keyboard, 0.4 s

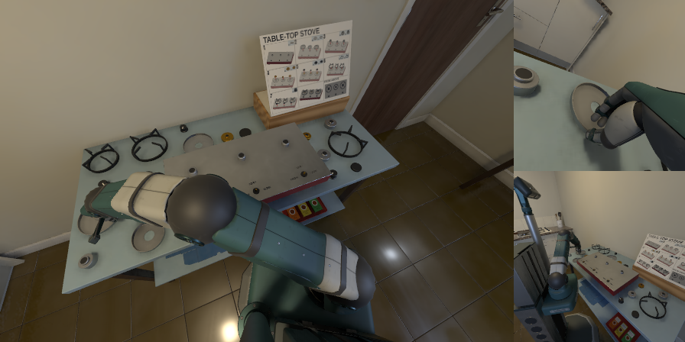R -507 622 207, -8 100 2, -96 -8 27, 14, tips 15 32 124, 21 61 126, 4 62 125. Base. Camera 658, 0 84 54, 100 0 0

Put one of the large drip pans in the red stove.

> d2 f18 s1
